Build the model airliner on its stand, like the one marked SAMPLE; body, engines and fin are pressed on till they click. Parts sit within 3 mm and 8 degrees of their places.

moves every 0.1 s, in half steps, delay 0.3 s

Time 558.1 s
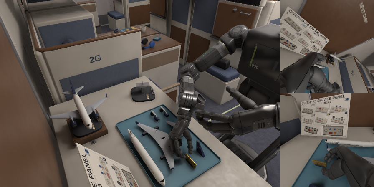C537 R542666362531574441412499452024t515527625i523567626m506566625r490540566l479539559e568640480 L548583345452516586580466550096t515512623i521394624m504394625r487393622l472396602e644624329

hold
Rt500506500i500493500m500495500
Rt500505500i500493500m500495500
Rt500505500i500493500m500495500
Rt500505500i500493500m500495500
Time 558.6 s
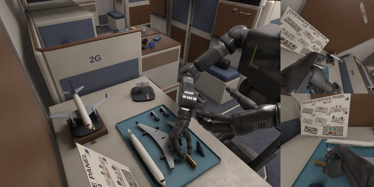C537 R542666362531574441412499452015t515532625i523561626m506562625r490540566l479539559e568640480 L548583345452516586580466550096t515512623i521394624m504394625r487393622l472396602e644624329

Rt500505500i500494499m500494500
Rt500505500m500495500
R501492502t500504499i500496499m500499499
R501482502t501510496i499494498m500498498r500500498l500500499e500498496
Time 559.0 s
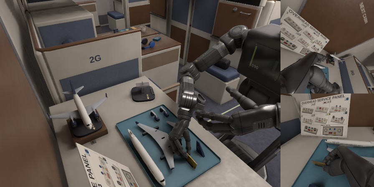C537 R542666362531574441412499452002t515538625i524554626m506556626r490540566l479539559e568640480 L548583345452516586580466550096t515512623i521394624m504394625r487393622l472396602e644624329

R500470504t501516493i497490496m500495496r500500497l501500497e497494499
R501460508t501517493i497489496m499494497e492488501
R498456514t502517493m499493497r500500497l501501497e488486508
R496456520t503515494m499492496r500500497
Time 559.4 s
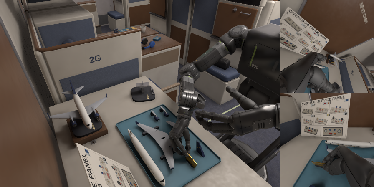C537 R542664362531574441412499452000t516539625i525552626m506553625r490540565l478539559e568640480 L548583345452516586580466550096t515512623i521394624m504394625r487393622l472396602e644624329

R496468520i496490496r500500497l500500498
R499484512r500500497l500500498
hold
Rt504515495r500501497l500501498
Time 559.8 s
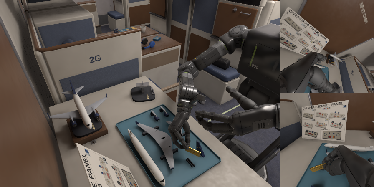C537 R541656365531574440412499452000t514542624i525551626m506553625r490540562l479540555e565637482 L548583345452516586580466550096t515512623i521394624m504394625r487393622l472396602e644624329

hold
Re506508495
Rt505515494r499501498l500501498e518524487
Re527534483
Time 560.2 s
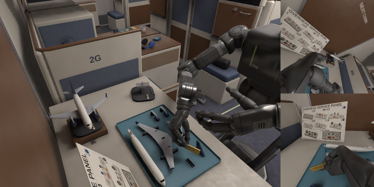C537 R541655366531574441412499452000t514541624i523551626m506553625r490541558l479540553e565637483 L548583345452516586580466550096t515512623i521394624m504394625r487393622l472396602e644624329

Re530534480
R502498505e529532482
R496498526498504501500e509518516
R491498552497508499500e493508552
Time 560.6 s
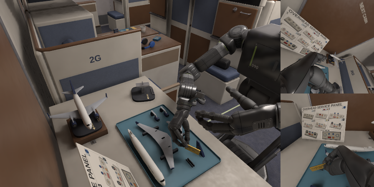C537 R541655366531574441412499452000t514541624i523551626m506553625r490542556l478542551e568641481 L548583345452516586580466550096t515512623i521394624m504394625r487393622l472396602e644624329

R484498580494512496500
R484498595491514495500
R482492600492516497500
R483490602494516496500
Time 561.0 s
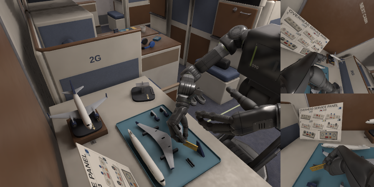C537 R540655373529573438410499456000t514541624i523551626m506553625r490542556l478542551e571645484 L548583344452516586580466550096t515512623i521394624m504394625r487393622l472396602e644624329

R485488601494516496500e517512587
R483486602492516497500e522508587
R482484600492514497500e522500587
R482480600493514494500t506515494i498489495r500501500
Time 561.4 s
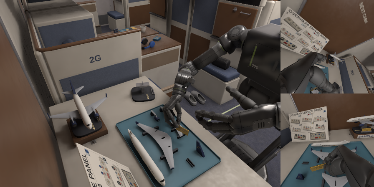C537 R535654394523569431406499467000t514541624i523551626m506553625r490542556l478542551e572649503 L548583345452516586580466550096t515512623i521394624m504394625r487393622l472396602e644624329

R482478600493516494500
R482476600494516496500
R484476600494516496500e530480581
R483474598492514497500e538484573
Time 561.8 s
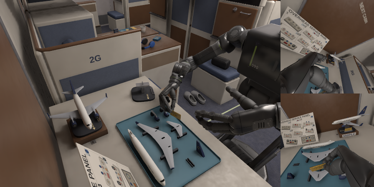C537 R531650416517564425402500478000t514541624i524551626m506553625r490542556l478542551e577649522 L548583345452516586580466550096t515512623i521394624m504394625r487393622l472396602e644624329

R484480600492514497500e541478576
R484484600492516497500e542466578
R484492600494516496500e544460577
R482498600494516496500
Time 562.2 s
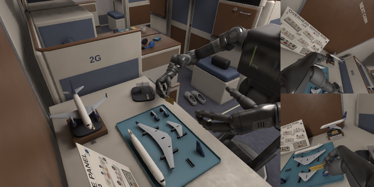C537 R527645437509560420401502490000t515541624i525550625m506553625r490543556l478542551e584645540 L548582345452516586580466550096t515512623i521394624m504394625r487393622l472396602e644624329

R482508600494516496500
R484514600492516497500
R485522597492516497500t506515494m500492495
R484528595494516496500e552472538
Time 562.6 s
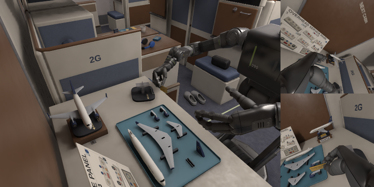C537 R523644459501556417400504502000t515541624i525550625m506553625r490543556l478542551e594637557 L548583345452517586580466550096t515512623i521394624m504394625r487393622l472396602e644624329

R485534588494514496500
R487536583495514498500
R489532567497512497500
R492526550497508497500
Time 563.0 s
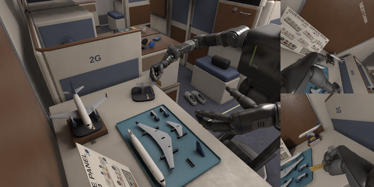C537 R518649480492551414401507513000t516541624i525551625m507553624r490543556l478542551e605628568 L548582345452517586580466550096t515512623i521394624m504394625r487393622l472396602e644624329

R497514528
R500504509500502500500
hold
hold
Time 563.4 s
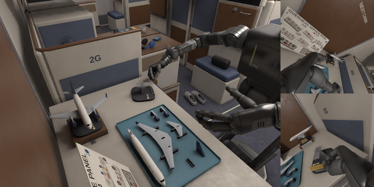C537 R516656493487548413403510520000t516541624i525551625m507553624r490543556l478542551e612626571 L548582345452517586580466550096t515512623i521394624m504394625r487393622l472396602e644624330

Rt506516494i495489495
hold
hold
R502498495
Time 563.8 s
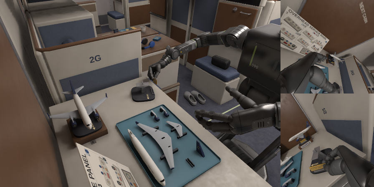C537 R516656493486548414403509521000t516541624i525551625m507553624r490543556l478542551e613626571 L548582345452517586580466550096t515512623i521394624m504394625r487393622l472396602e644624330

R504498494
hold
hold
R498500490511502504500
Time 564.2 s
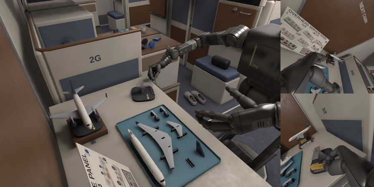C537 R516656493486548414403510521000t516541624i523552626m507552624r490543556l478542551e613626571 L548582345452517586580466550096t515512623i521394624m504394625r487393622l472396602e644624330

R496502482521504508500
R492502477526506510500
R492504477529508511500
R493508479526508510500
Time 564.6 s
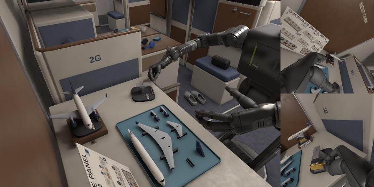C537 R516657491485553416403506522000t516541624i523552626m507552624r490543556l478542551e612627571 L548582345452517586580466550096t515512623i521394624m504394625r487393622l472396602e644624330

R495510480524506509500
R498510486516504506500
R499510494508502503500
hold
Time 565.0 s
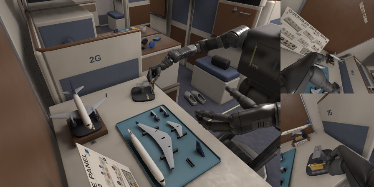C537 R513659487477567429404495527000t516541624i523552626m507552624r490543556l478542551e610636565 L548582345452517586580466550096t515512623i521394624m504394625r487393622l472396602e644624330

hold
R500498500
hold
R502498499
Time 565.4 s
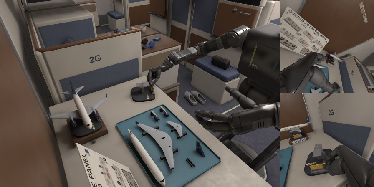C537 R513661486474570434404491528000t516541624i523552626m507552624r490543556l478542551e609640562 L548582345452517586580466550096t515512623i521394624m504394625r487393622l472396602e644624330

R502502499500500496500
R501506497502502490500
R499506498
R501508497
R502508499
R502508499
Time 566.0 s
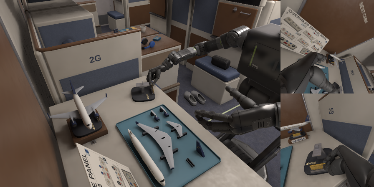C537 R513663486476571434404494528000t516541624i523552626m507552624r490543556l478542551e607639562 L548582345452517586580466550096t515512623i521394624m504394625r487393622l472396602e644624330

hold
hold
R502498499
hold
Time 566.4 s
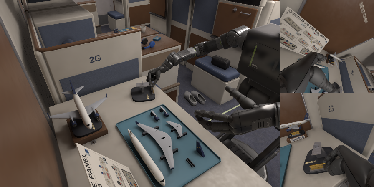C537 R513665486477572434404495529000t516541624i523552626m507552624r490543556l478542551e607640562 L548582345452517586580466550096t515512623i521394624m504394625r487393622l472396602e644624330

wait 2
Rt505516494i498488495m498493497
hold
Rt503508498i499494498m499497499
Rt501500500i499500500m501500500
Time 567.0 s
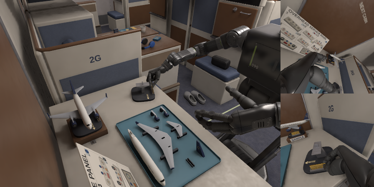C537 R513665486477572434404495529000t516541624i523552626m507552624r490543556l478542551e607640562 L548582345452517586580466550096t515512623i521394624m504394625r487393622l472396602e644624330

Rt500499500i499501500m501501500
Rt500498500i499501500m501502500
Rt501498500i499502500m501503500
Rt501497500i499503500m501504500
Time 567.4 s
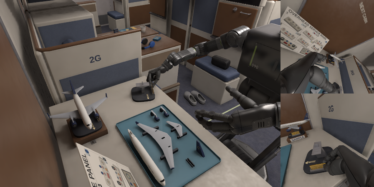C537 R513665486477572434404495529000t515540624i523553626m506552624r490543556l478542551e607640562 L548582345452517586580466550096t515512623i521394624m504394625r487393622l472396602e644624330

Rt500492500i500510499m500510501r500500503l500499503
Ri501509499m500510501r500499504
Ri501506499m499506501r500497504l501498506
Ri501502500r500498505l500499504
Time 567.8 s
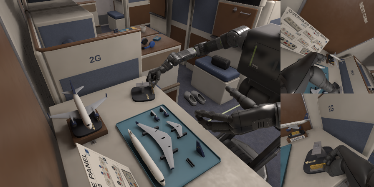C537 R513665486477572434404495529004t516537624i522556626m507556624r490543556l478542551e607640562 L548582345452517586580466550096t515512623i521394624m504394625r487393622l472396602e644624330

R502494504r500499505l500500503
R502486510r500501503l500500502
R505480515r500500502
R505474520r500500502l501500501
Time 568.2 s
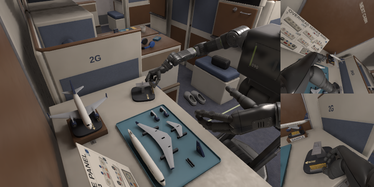C537 R513665486477572434404495529018t515531624i523564625m506564625r490540562l478540557e607640562 L548582345452517586580466550096t515512623i521394624m504394625r487393622l472396602e644624330

R509466524l501500501
R513460534
R516460535l500499501
R513464529
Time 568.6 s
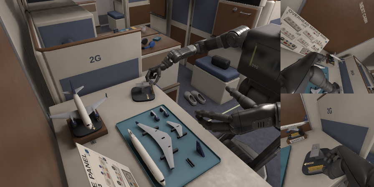C537 R513660489477572434404495529018t515530624i523564625m506564625r490540566l479540558e608636564 L548582345452517586580466550096t515512623i521394624m504394625r487393622l472396602e644624330

R508474518
R505488506
hold
hold
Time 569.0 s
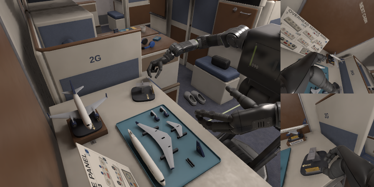C537 R516653496477572434404495529018t515530624i523564625m506564625r490540566l479539559e612629570 L548582345452517586580466550096t515512623i521394624m504394625r487393622l472396602e644624330

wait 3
R501498502
hold
R500498500
hold
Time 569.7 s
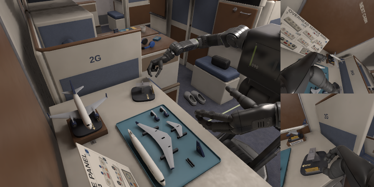C537 R516652497477572434404495529018t515530624i523564625m506564625r490540566l479539560e613629570 L548582345452517586580466550096t515512623i521394624m504394625r487393622l472396602e644624330

hold
R502484475504494500500t500497500i500503500m500503500
R501470449507490501500t500491500i500508500m500509500
R501462434509486500500t500486500i500513500m500514500
R501464429509486500500t500483500i500516500m500516500
R502466427511486500500t500482500i500518500m500517500e436484476
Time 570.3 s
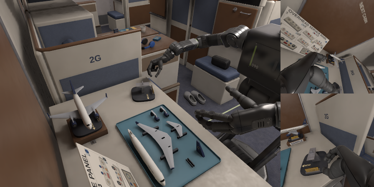C537 R516651495478572435404495527020t515530624i523564625m506564625r490540566l479539560e611627570 L548582345452517586580466550096t515512623i521394624m504394625r487393622l472396602e644624330

R502472427511486500500t500485500i500514500m500514500e442526458
R503478424509484500500
R502484413511482500500
R501488401513480500500i500501500
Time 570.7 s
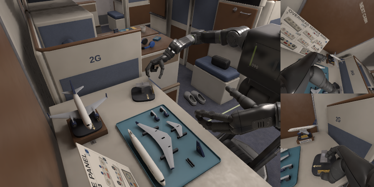C537 R516644481484577438402493517056t515511625i524583626m506583625r490540566l479539560e597620568 L548582345452517586580466550096t515512623i521394624m504394625r487393622l472396602e644624330

R502496394514478502500
R502506394513480500500
R503516395512480501500
R504524397512480501500
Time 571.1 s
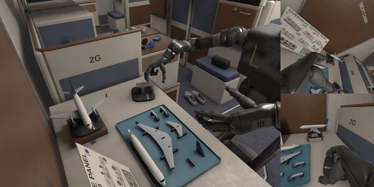C537 R517642462492582444400493503074t515502624i524591625m506591625r490540566l479539560e584630553 L548582345452517586580466550096t515512623i521394624m504394625r487393622l472396602e644624330

R503528400513480500500e464522406
R502528398513480500500e467516403
R504524397514478502500e470508406
R505522399514480502500e475498406
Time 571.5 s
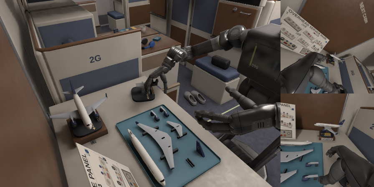C537 R517646440500588452401493487074t515502624i524591626m506591625r490540566l479539560e572636533 L548583345452517586580466550096t515512623i521394624m504394625r487393622l472396602e644624330

R504518397513480500500e478492403
R503512395512480501500e480484399
R503510400512480501500e484478402
R504504402512480501500e489472399
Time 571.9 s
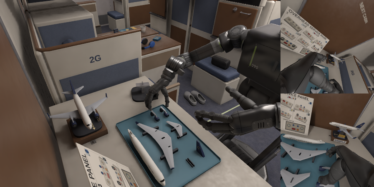C537 R518652418507592462404495471074t515502624i524591626m506591625r490540566l479539560e565638512 L548583345452517586580466550096t515512623i521394624m504394625r487393622l472396602e644624329

R502502418512484501500e495472412
R502500437509488500500
R501498464504492500500
R501496488
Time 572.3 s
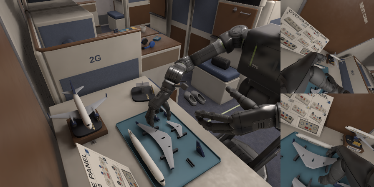C537 R518655396512596473410499456074t515502624i524591626m506591625r490540566l479539560e562634491 L548583345452516586580466550096t515512623i521394624m504394625r487393622l472396602e644624329

hold
hold
hold
hold
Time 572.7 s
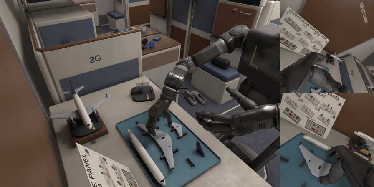C537 R518655387513597479413501450074t515502624i524591626m506591625r490540566l479539560e562629481 L548583344452516586580466550096t515512623i521394624m504394625r487393622l472396602e644624329

hold
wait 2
R506522495498500501500e499500503
R509544487e502504499
R508548490
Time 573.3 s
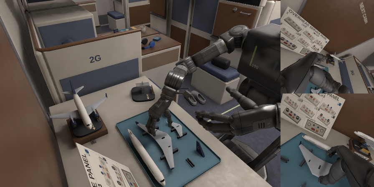C537 R518655387513597478413501451074t515502624i524591626m506591625r490540566l479539560e562630481 L548583345452516586580466550096t515512623i521394624m504394625r487393622l472396602e644624329

R506540495
R504530498
R501520502
R501510502
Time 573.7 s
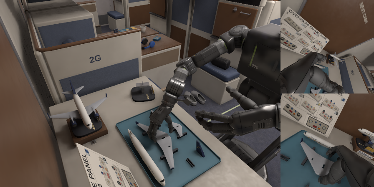C537 R520664384513597478413500450074t515502624i524591626m506591625r490540566l479539560e562631481 L548583344452516586580466550096t515512623i521394624m504394625r487393622l472396602e644624329

R502504504
hold
hold
R501496502t500503500i500498500m500497500
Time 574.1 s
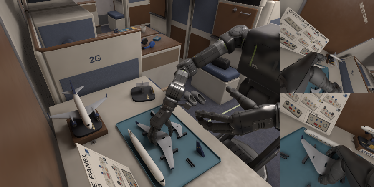C537 R520668384513597477413500451074t515502624i524591626m506591625r490540566l479539560e563633481 L548583345452516586580466550096t515512623i521394624m504394625r487393622l472396602e644624329

Rt500505500i500496500m500495500
Ri500496500m500495500
Rt500505500i500496500m500495500
Rt500504500i500495500m500495500
Rt500499500i500501500m500495500
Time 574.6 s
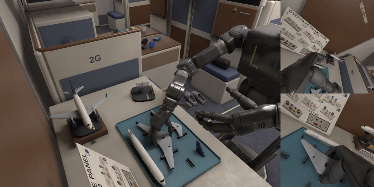C537 R520668384513597477413500451068t515505624i524588625m506588625r490540566l479539560e563633481 L548583345452516586580466550096t515512623i521394624m504394625r487393622l472396602e644624329

Rt500502500i500499500m500499500
Rt500508500i500498500m500499500r500500498l500501499
R501496502t500510500i500496500r500500497l501500497
R501488502m500497500l501501497
R502478504i500495500m500496499r500500497
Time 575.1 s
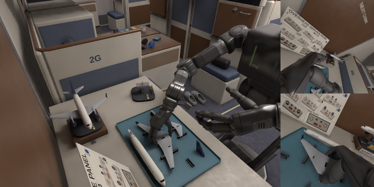C537 R520668384513597478413500451065t515505624i524587625m506583625r490540566l479539560e563633481 L548583345452516586580466550096t515512623i521394624m504394625r487393622l472396602e644624329

R500468504t501507500r500500497l500500498
R500460504m500498500l500500498
R499452512r500500497l500500498
R498450521
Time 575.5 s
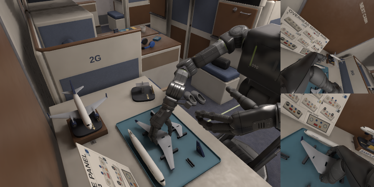C537 R520666384513597477413500451062t515508624i524587625m506583625r490540563l479540557e563632481 L548583345452516586580466550096t515512623i521394624m504394625r487393622l472396602e644624329

R495456527r500501498l500501498
R494466525
R499482516
Ri499494500r500501499l500501499
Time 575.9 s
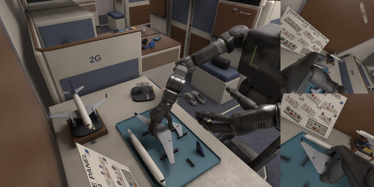C537 R519657386513597478413500451061t515508624i524587625m506582625r490540560l479540554e561628483 L548583344452516586580466550096t515512623i521394624m504394625r487393622l472396602e644624329

hold
hold
R497494528498516501500e503512516
R491490557496532502500e501518537
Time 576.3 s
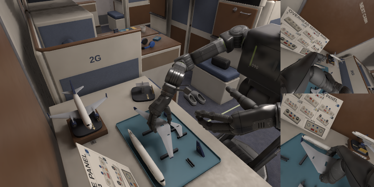C537 R519653389513597477413500451061t515508624i524587625m506582625r490541558l478541552e559627485 L548583345452516586580466550096t515512623i521394624m504394625r487393622l472396602e644624329

R488488580496546502500e502518552
R487484592496554502500e502514552
R487482596496556500500e503512551
R487482596496558500500e499498551
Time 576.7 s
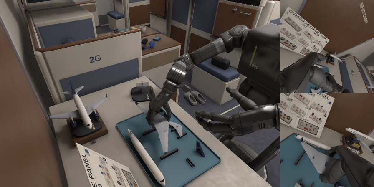C537 R517652396508596474406499465061t515508624i524587625m506582625r490542558l478541552e560629489 L548583344452516586580466550096t515512623i521394624m504394625r487393622l472396602e644624329

R487482596496558502500e490472555
R487478596496558502500e484452558
R485476597496558502500e483444554
R485476597496560502500t502507500r499501499e485440549
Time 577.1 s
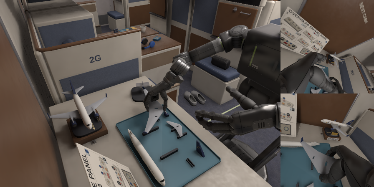C537 R514649417496595470400497507061t515508624i524587625m506582625r490542558l478542552e560631501 L548582345452516586580466550096t515512623i521394624m504394625r487393622l472396602e644624329

R487478596496560500500e489440543
R486478594496558500500e492438541
R486482594496558502500e494442536
R486484594496558502500e498442534
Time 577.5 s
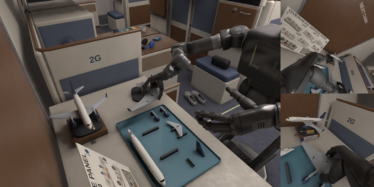C537 R510644437481594472413497549061t515508624i524587625m506582625r490542557l478542552e557620513 L548583345452516586580466550096t515512623i521394624m504394625r487393622l472396602e644624329

R484488595496558500500e500446529
R485490593496558500500e503452525
R486496590496556500500e504456523
R486498585496554502500e505456520
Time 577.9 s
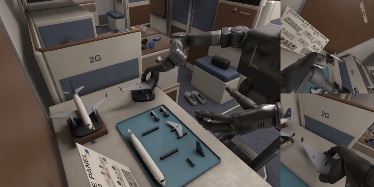C537 R506641458469593479441499581061t516508625i524587625m506582625r490542557l478542552e556607522 L548582345452516586580466550096t515512623i521394624m504394625r487393622l472396602e644624329

R489502569498544501500e504466514
R492500550498532501500e502476505
R497500528500518500500
R501498508500506500500
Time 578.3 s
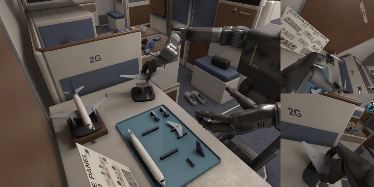C537 R502641477462592490478501598061t516508625i524587625m506582625r490542557l478542552e557598527 L548582345452517586580466550096t515512623i521394624m504394625r487393622l472396602e644624329

R503498501
hold
hold
Rt500507500
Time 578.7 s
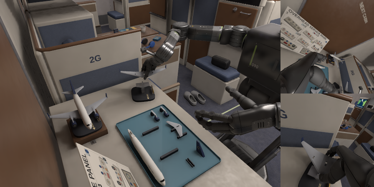C537 R502641482461592494490502599061t516508624i524587625m506582625r490542557l478542552e558595529 L548583345452517586580466550096t515512623i521394624m504394625r487393622l472396602e644624330

hold
R504496498
hold
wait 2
R495510489e493494485
